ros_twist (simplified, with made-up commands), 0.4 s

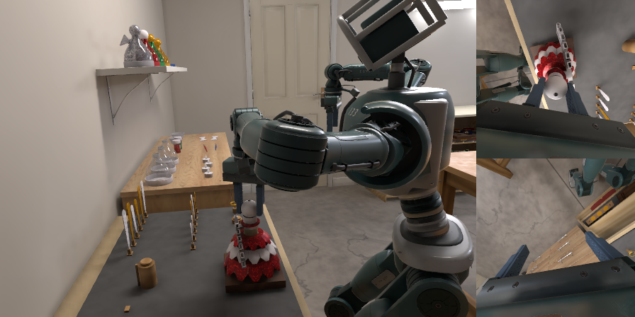R 248 -397 1068, 0 0 -100, 0 100 0, 110. L 323 270 984, 1 -1 -100, 100 8 1, 39. Base. Camera 25 931 1306, 42 -87 -26, -90 -42 -5

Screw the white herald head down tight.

right_twist: {linear: {x: 0.000, y: 0.000, z: 0.000}, angular: {x: 0.00, y: 0.00, z: 0.00}}
right_gripper: {position: 0.110}
left_twist: {linear: {x: -0.004, y: 0.001, z: -0.001}, angular: {x: 0.02, y: -0.02, z: -1.86}}
left_gripper: {position: 0.031}
cmd_vel: {linear: {x: 0.000, y: 0.000}, angular: {z: 0.000}}
